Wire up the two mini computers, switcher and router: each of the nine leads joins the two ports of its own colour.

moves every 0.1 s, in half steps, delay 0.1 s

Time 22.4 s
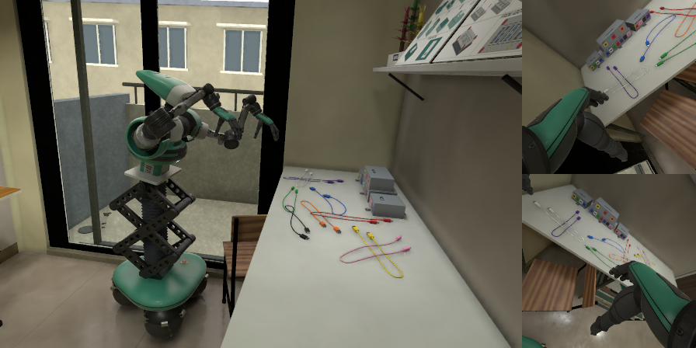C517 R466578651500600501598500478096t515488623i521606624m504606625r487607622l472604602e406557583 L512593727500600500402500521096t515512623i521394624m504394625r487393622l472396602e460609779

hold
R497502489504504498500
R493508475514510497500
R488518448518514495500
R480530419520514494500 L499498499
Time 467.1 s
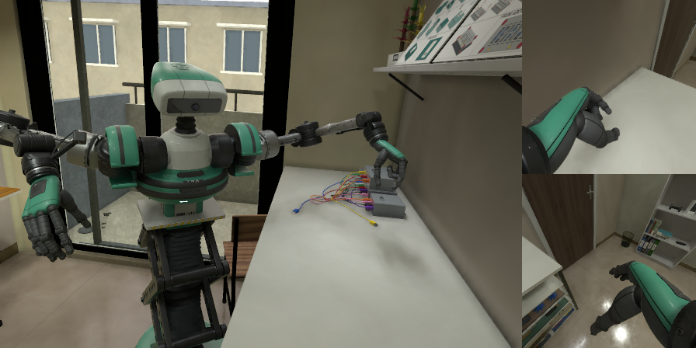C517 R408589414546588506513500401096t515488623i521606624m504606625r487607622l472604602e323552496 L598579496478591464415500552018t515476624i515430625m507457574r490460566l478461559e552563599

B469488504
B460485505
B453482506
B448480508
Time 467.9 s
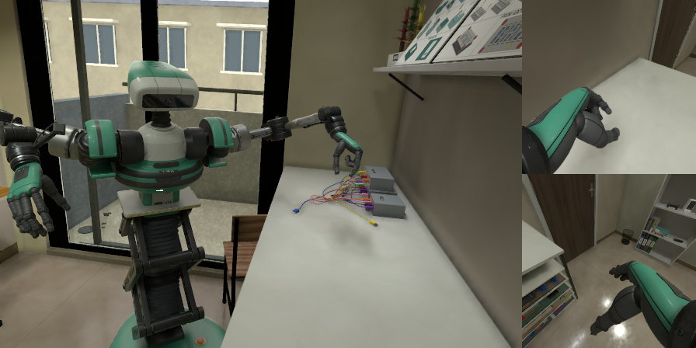C517 R383589438546588508516500401096t515488623i521606624m504606625r487607622l472604602e295552517 L570579526479591463413500549018t515476624i515430625m507457574r490460566l478461559e520563628

B447479508
B453481507
B460484506
B468488504
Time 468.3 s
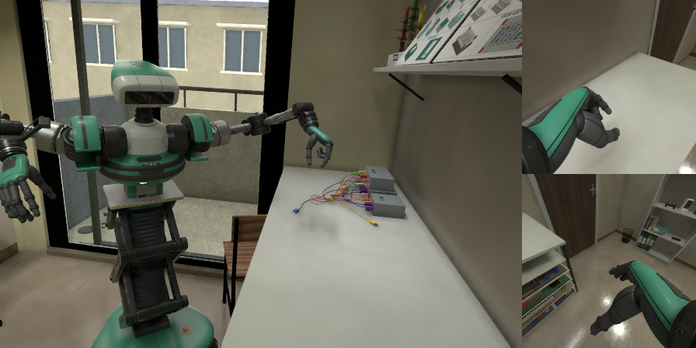C517 R366589454546588509518500402096t515488623i521606624m504606625r487607622l472604602e277552530 L551579547480591463412500547018t515476624i515430625m507457574r490460566l478461559e500563646

B477492503
B488495502
B495500501
B496506501
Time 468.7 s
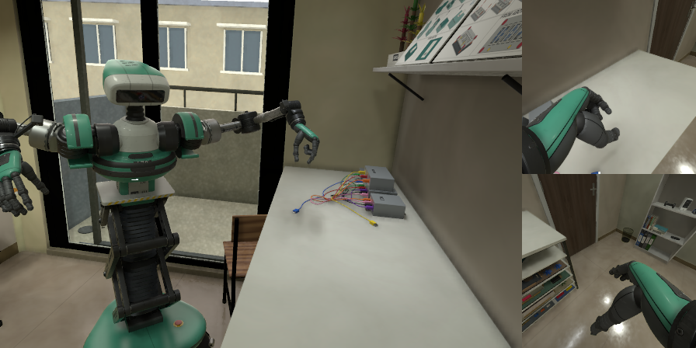C517 R358589460546588509519500402096t515488623i521606624m504606625r487607622l472604602e269552536 L542579556481591462411500546018t515476624i515430625m507457574r490460566l478461559e490563654

B491513502
B485519504
B480524506
B476529507
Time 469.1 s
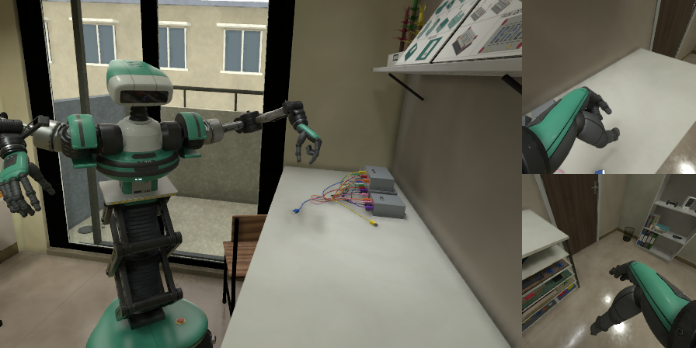C517 R362590464546588510520501402096t515488623i521606624m504606625r487607622l472604602e271552541 L546579560481591463411500546018t515476624i515430625m507457574r490460566l478461559e492563660

B473533507
B471536507
B470537508
B470537509
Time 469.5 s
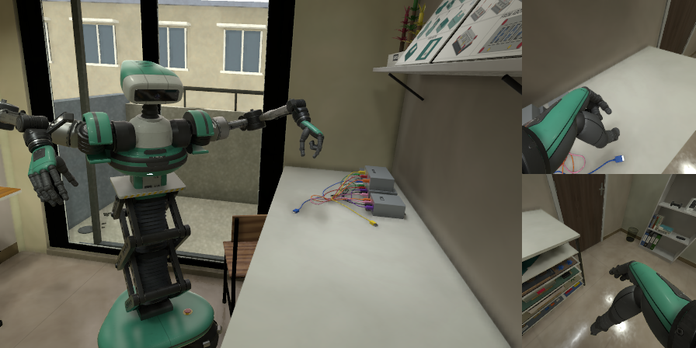C517 R370589479546588511522500402096t515488623i521606624m504606625r487607622l472604602e278552555 L551579579481591462410500544018t515476624i515430625m507457574r490460566l478461559e496563680

B470537509
B472535508
B474532507
B478528506
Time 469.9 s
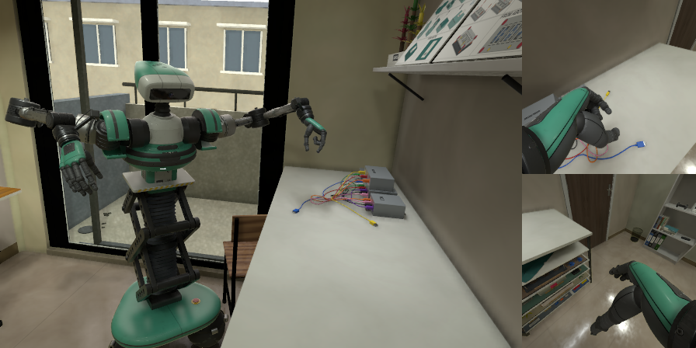C517 R381589501545588512525500403096t515488623i521606624m504606625r487607622l472604602e286552572 L559579606482591461409500542018t515476624i515430625m507457574r490460566l478461559e501563702

B481523505
B486517504
B491511503
B496505501
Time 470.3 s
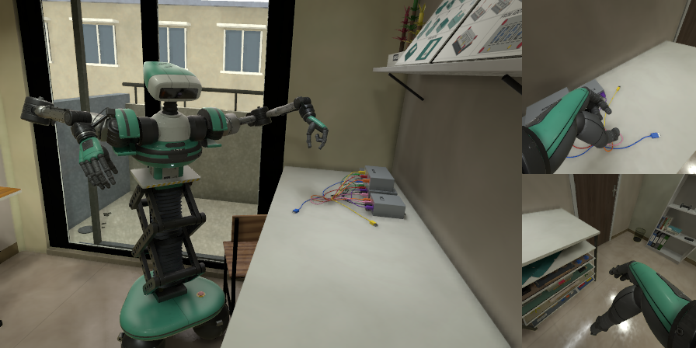C517 R387589514545588512526500404096t515488623i521606624m504606625r487607622l472604602e291552583 L564579622483590461408500540018t515476624i515430625m507457574r490460566l478461559e503563717

hold
hold
hold
hold
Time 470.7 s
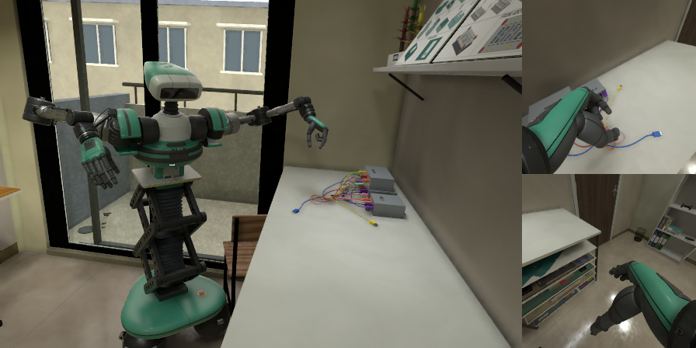C517 R387589515545588513526500404096t515488623i521606624m504606625r487607622l472604602e291552585 L564579623483591461408500540018t515476624i515430625m507457574r490460566l478461559e504563718

hold
R500502500 L500504500
R500514497e503508500 L500514497e497504500
R500528497e504520501 L501526499e496510499
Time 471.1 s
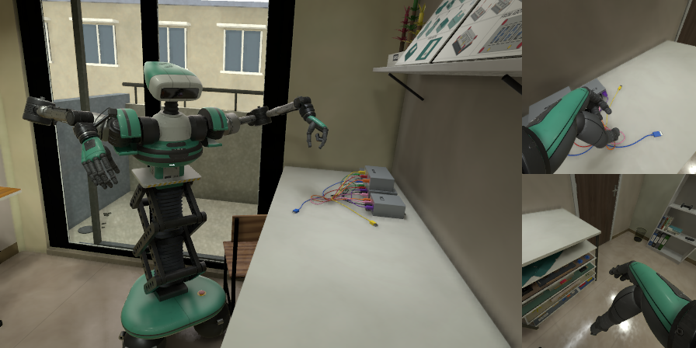C517 R387589515545588513526500404096t515488623i521606624m504606625r487607622l472604602e291552585 L564580623483591461408500540018t515476624i515430625m507457574r490460566l478461559e504563718

R501542499501500501500e506532503 L501540499501500501500e496518499
R501548499e507534504 L503548497e493520499
R501550499e507536504 L501552499e492522500
R500544500e506536505 L500544500e492524500
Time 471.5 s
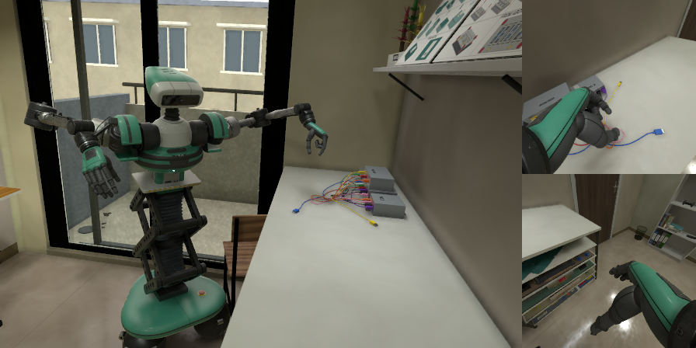C517 R387598515545589513526501404096t515488623i521606624m504606625r487607622l472604602e293558585 L564588623483591462408499540018t515476624i515430625m507457574r490460566l478461559e503566718

R500536500e506536505 L500536500500500500500e494524497
R500538500501500501500e507536504 L500536500e493526496
R500540500e507540507 L500540500e493530496
R500540500e507544507 L500542500e493534496
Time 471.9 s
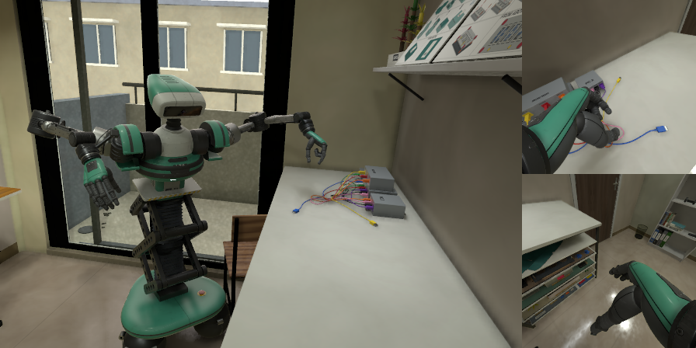C517 R387608515544589513526501404096t515488623i521606624m504606625r487607622l472604602e294566586 L564598622483591462408499540018t515476624i515430625m507457574r490460566l478461559e501572718

R500538500e506546508 L500538500e493532496
R500538500e506546508 L499536501e493532496
R500540500e507546510 L499538501e493536496
R500542500e507550510 L501540501e491538495
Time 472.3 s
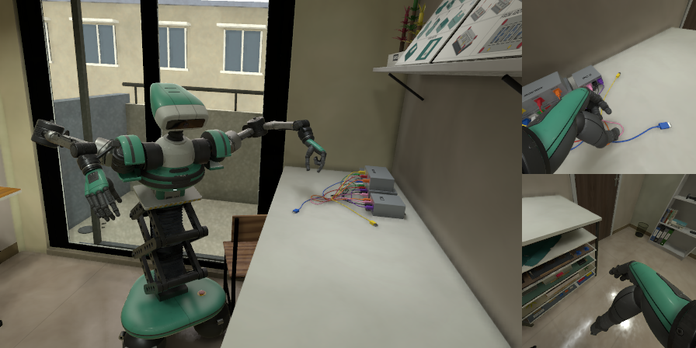C517 R387617515544589513526501403096t515488623i521606624m504606625r487607622l472604602e296575588 L564607622482591462408499540018t515476624i515430625m507457574r490460566l478461559e499579717

R499538501e506554511 L500540500e493540493
R499534501e506556511 L499534501e491542495
R499526501499500499500e508558512 L497526503e491542495
R497514503e505550510 L497514503499500499500e493536496
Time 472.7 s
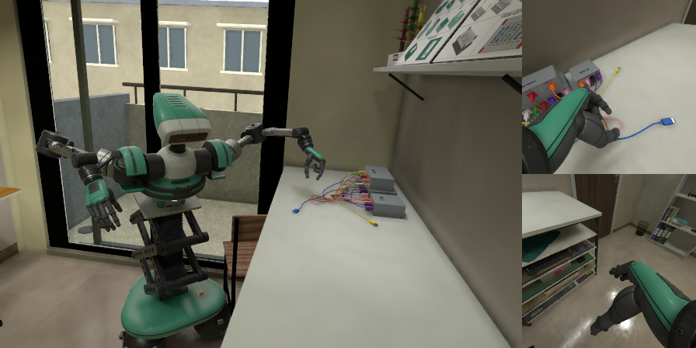C517 R387625515544589513526501403096t515488623i521606624m504606625r487607622l472604602e297587590 L564615623483591462408499540018t515476624i515430625m507457574r490460566l478461559e498587716

L499500504
R499496501 L499494504
hold
hold
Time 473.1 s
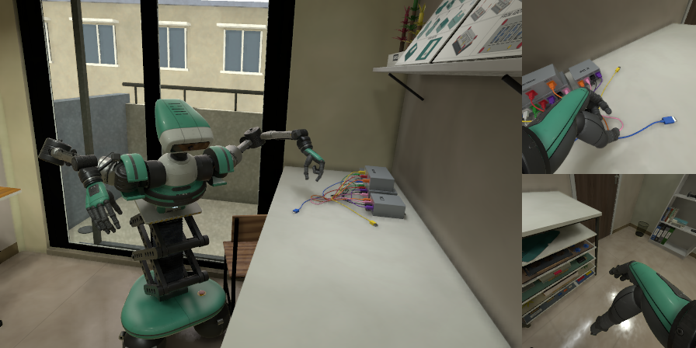C517 R387626515545588513526500403096t515488623i521606624m504606625r487607622l472604602e298593591 L564616623483591461408500540018t515476624i515430625m507457574r490460566l478461559e496592716

hold
L486508468496506502500
L471512440490512505500
L468518429489512506500
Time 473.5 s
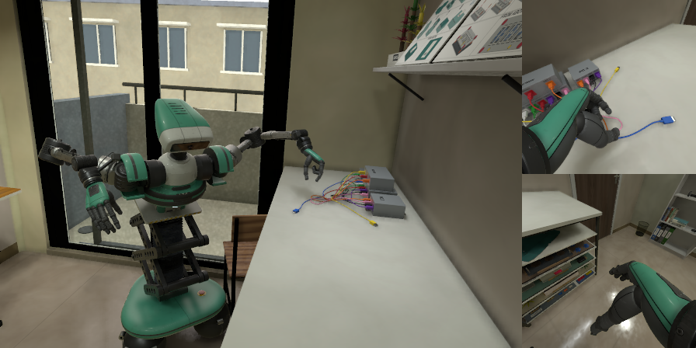C517 R387627515545588513526501403096t515488623i521606624m504606625r487607622l472604602e298593591 L563617621482590460409500541018t515476624i515430625m507457574r490460566l478461559e497592715

L468522429490512505500
L469530433490512505500
L469538436490512505500
L474546440492510506500
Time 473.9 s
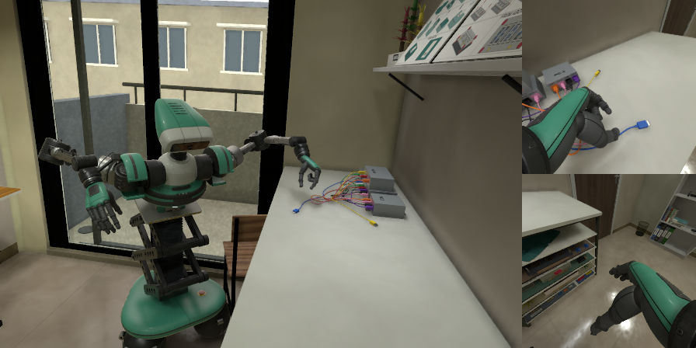C517 R387627515545588513526501403096t515488623i521606624m504606625r487607622l472604602e298593591 L555622605475586456413500550018t515476624i515430625m507457574r490460566l478461559e504596711

L477548449493508505500
L486532468494506503500
hold
R499500501499500499500
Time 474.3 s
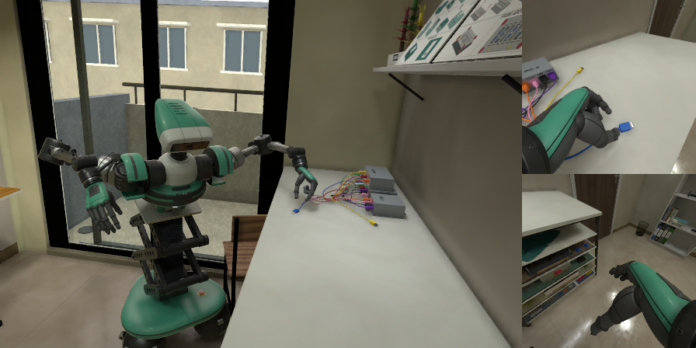C517 R387627515545588513526501403096t515488623i521606624m504606625r487607622l472604602e298593591 L550630595469583454417500555018t515476624i515430625m507457574r490460566l478461559e509600708

hold
hold
L493518493
L484536485500502500500
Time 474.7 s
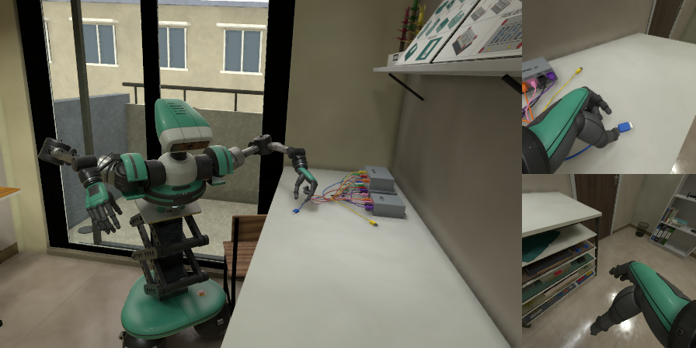C517 R387627515545588512526500403096t515488623i521606624m504606625r487607622l472604602e298593592 L550630595469583453417500556018t515476624i515430625m507457574r490460566l478461559e509600708

L482540484
L487534485500502500500
L490528488500504500500
L491520489
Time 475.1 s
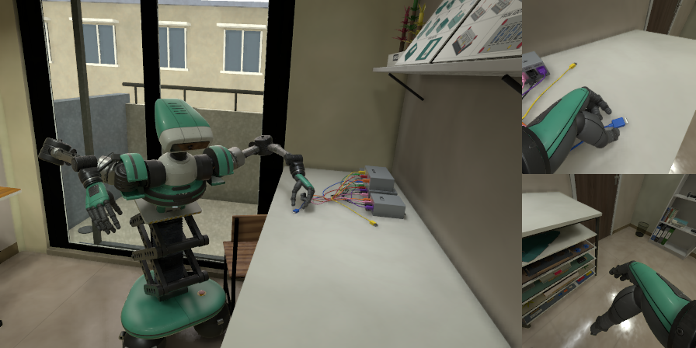C517 R387627515545588512526500403096t515488623i521606624m504606625r487607622l472604602e298593592 L547637592468583454418500557018t515476624i515430625m507457574r490460566l478461559e510600707

L495514493
L496508496
hold
L499504499t499501500
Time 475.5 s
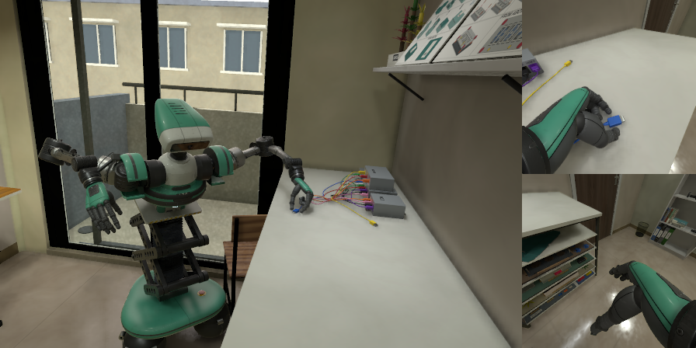C517 R387627515545588512526500403096t515488623i521606624m504606625r487607622l472604602e298593592 L546641590468583454418500558017t516476624i515430625m507457574r490460566l478461559e511601706

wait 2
Lt499497500i500505500
Li500509500
Lt499496500i500505500
Lt499496500i500505500
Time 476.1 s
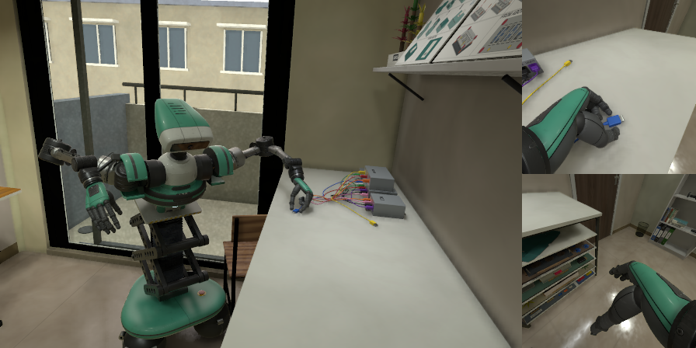C517 R387627515545588512526500403096t515488623i521606624m504606625r487607622l472604602e298593592 L546641590468583454418500558014t516475624i515434625m507457574r490460566l478461559e511601706

Lt499496500
Lt499496500
Lt499496500
Li501504499
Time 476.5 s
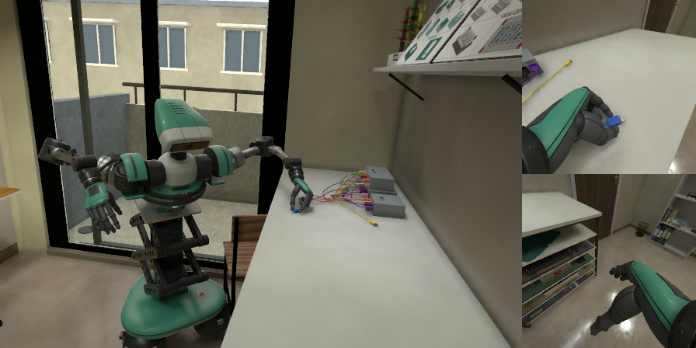C517 R387627515545588512526500403096t515488623i521606624m504606625r487607622l472604602e298593592 L546641590468583454418500558009t516471624i515438626m507457574r490460566l478461559e511601706

Lt499493498i501509498m500500498r500500498l500500499
Lt500489496i502513496m500500497r500500497l501500497
Lm500500497r500500497
Lt499490497m500500497r500500497l501499497
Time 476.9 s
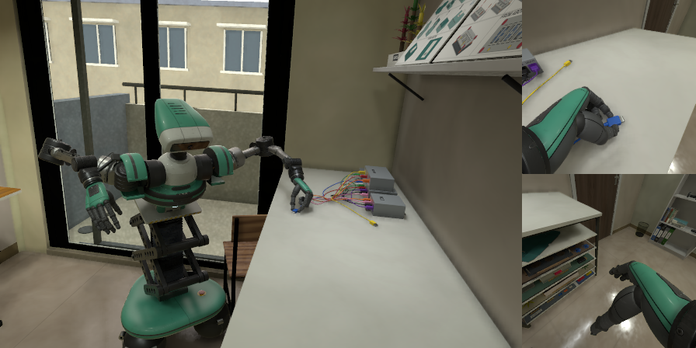C517 R387627515545588512526500403096t515488623i521606624m504606625r487607622l472604602e298593592 L546641590468583454418500558006t517470624i516441625m507457572r490460564l479461558e511601706

L500502500t499489497m500500497r500500497
Lm500500497r500500497l500500498
Lm500500497r500500497l500500498
hold
Lm500500497r500499497l500499498
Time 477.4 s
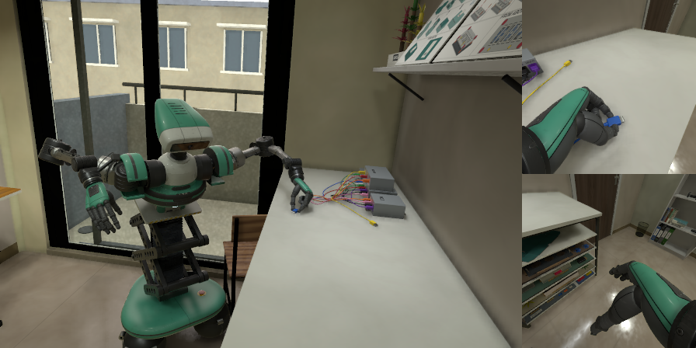C517 R387627515545588512526500403096t515488623i521606624m504606625r487607622l472604602e298593592 L546641590468583454418500558006t517469624i516441625m507456567r490460560l479460554e511601706

hold
L500498500
L500490500m500499498r499499499l500499499
L494474503501492499500t500491498i501509498
L485456508504478498500t501494499i501505499r500498499
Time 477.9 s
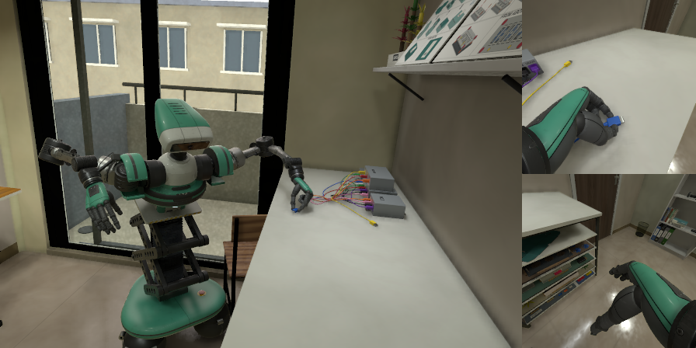C517 R387627515545588512526500403096t515488623i521606624m504606625r487607622l472604602e298593592 L546640590468583454418500557006t515469624i516441625m507456564r490459557l478459552e511601706

L476446514506466497500t501495499i501504499m500500501r500499501l500500501
L478444518506462497500t501496499m499500503r500500502
L484446523507462498500l501501502
L490450526506464500500m500500502r500500502
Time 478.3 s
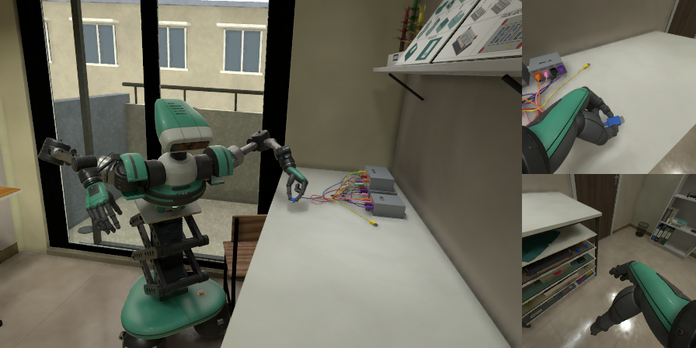C517 R387627515545588512526500403096t515488623i521606624m504606625r487607622l472604602e298593592 L542629593482585451406500535007t516470624i516440626m506456565r490458558l478459552e507594708

L493456529504464501500
L497462533504462501500t501494499i501506498
L499468537504462501500t501493499i501507498r500500499
L500478538503464500500m500500499l500500499
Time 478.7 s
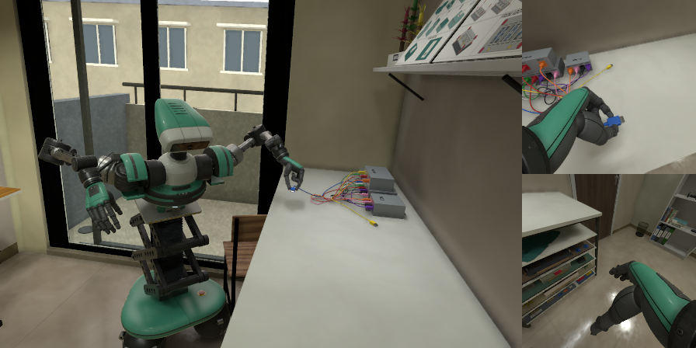C517 R387627515545588512526500403096t515488623i521606624m504606625r487607622l472604602e298593592 L541619599496587451400500508007t516470624i516440625m507456566r490458559l479459554e502587709

L505486545503464500500t501494498i500506498
L513490556501462501500t501496499i500505499
R500498500 L524494568500462500500i500504499m500500501r500500501l500500501
L533496582500464500500
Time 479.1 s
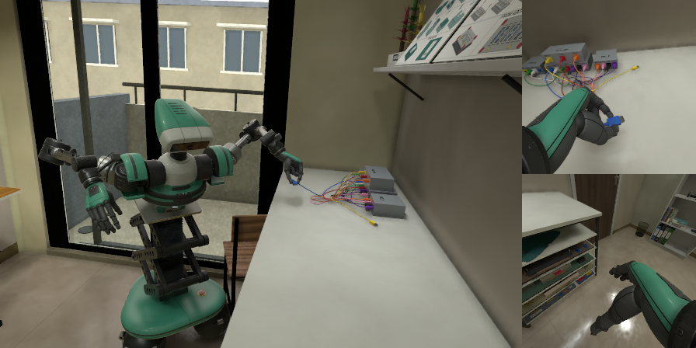C517 R387627515545588512526500403096t515488623i521606624m504606625r487607622l472604602e298593592 L544616610510587452402500479007t517470624i516440626m507456565r490458558l478459553e495582711

L539496590501466501500t500496499m500500502
L545496593501468501500e457504526
L547496593501470499500t500497499r500501501l501500501e474522525
L549496592501472499500m500501501e482526522
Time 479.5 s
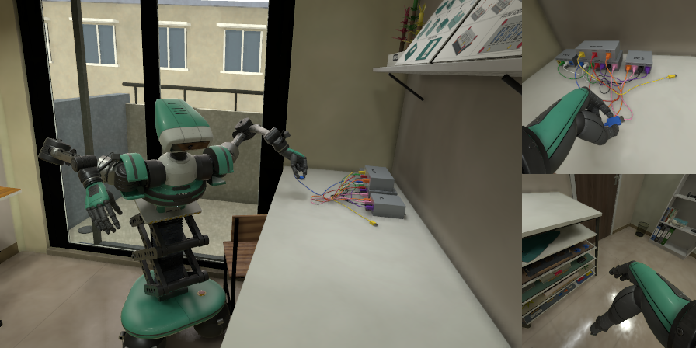C517 R387627515545588512526500403096t515488623i521606624m504606625r487607622l472604602e298593591 L553616630521587456410499456007t516470624i515440626m507456567r490458559l478459554e485581717

L550498590501472501500r500500501e491530519
L553498587501472501500t501494499i501505499e493522513
L554498586501474499500t501493498i501506498m500500499r500500499e490508507
L557498586501474499500r500500498l500500499e489496503
